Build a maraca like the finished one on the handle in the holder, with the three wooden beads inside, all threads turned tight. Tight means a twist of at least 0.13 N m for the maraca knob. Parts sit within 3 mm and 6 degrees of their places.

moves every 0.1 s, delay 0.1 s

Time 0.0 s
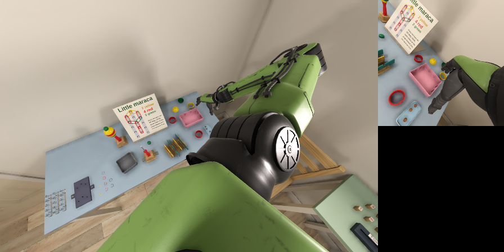C561 R525665370500600500425500567096t515488623i521606624m504606625r487607622e580559329 E452561

hold
E510498
E536495
E570489
E600485
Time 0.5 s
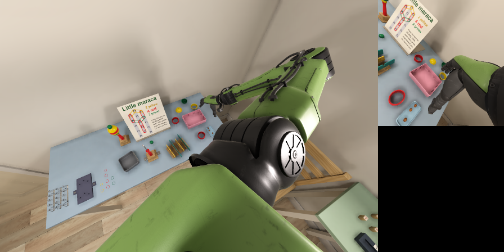C559 R547665364500600500437500578096t515488623i521606624m504606625r487607622e595560314 E461559

E614482
E609483
E583487
hold
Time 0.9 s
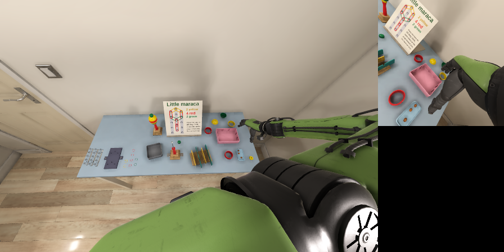C555 R598667331500600500475500597096t515488623i521606624m504606625r487607622e621561266 E485555

hold
hold
hold
hold
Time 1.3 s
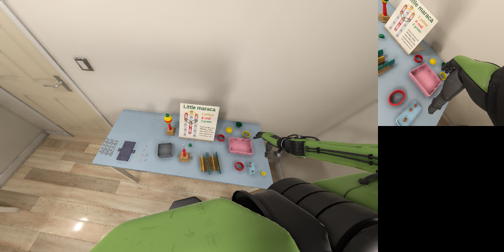C555 R603667327500600500479500598096t515488623i521606624m504606625r487607622e622561260 E488555

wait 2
Rm500499500
Ri498500500m500488501r500494501
Ri496500500m500457488r500467498
Ri495500500m502442464r502439474
Rm502458455r502446453
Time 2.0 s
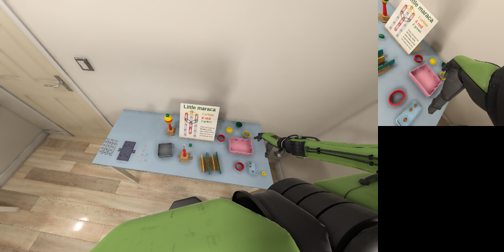C555 R603667327500600500479500598081t515488623i517606624m504562612r486568617e622561260 E488555

Ri498500500m502482466r504472451
Rr501493474
Rm500498493
Rr500500495
